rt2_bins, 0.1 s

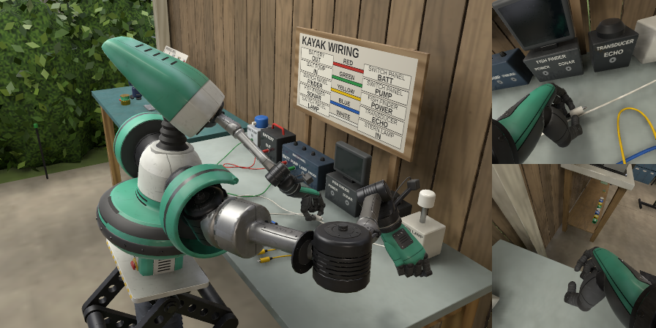R 514 -362 120, 38 19 -90, -1 -98 -20, 12, tips 17 28 106, 17 67 107, 6 43 74, -10 40 66, -21 39 60. L 540 48 22, 10 -36 -93, -96 -29 1, 3, tips 18 -33 107, 18 -58 108, 7 -43 69, -10 -41 62, -21 -40 56. Base. Camera -255 -940 805, 43 80 -42, 88 -48 -1

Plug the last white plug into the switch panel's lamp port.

0 128 128 128 128 128 128 221 128 128 128 128 128 128 128 128 128 128 128 128 128 128 128 128 129 128 128 128 129 255 128 128 128 128 128 128 128 128 128 128 128 128 128 128 128 128 128 128
